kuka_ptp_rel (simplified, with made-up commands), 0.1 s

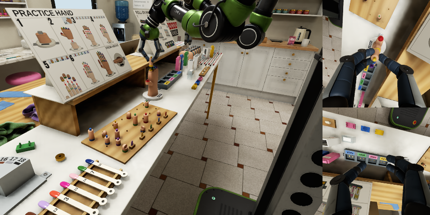R joints 13 7 117 -34 -99 -134, 482 -374 272, -1 0 -100, -31 95 0, 45, tips 0 -31 146, 12 31 147, -12 31 147. L joints -37 29 76 -29 -82 -131, 577 -95 216, -7 1 -100, 97 24 -7, 6, tips 0 12 144, 12 -12 147, -12 -10 146. Torso joints 814. Base. Camera 171 727 433, 34 -82 -46, -92 -40 4

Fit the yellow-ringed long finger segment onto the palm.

R: GRIP(44.9)
L: PTP_REL {A1 -0.03, A2 0.21, A3 -0.62, A4 -0.04, A5 0.19, A6 0.20}
L: GRIP(0.0)
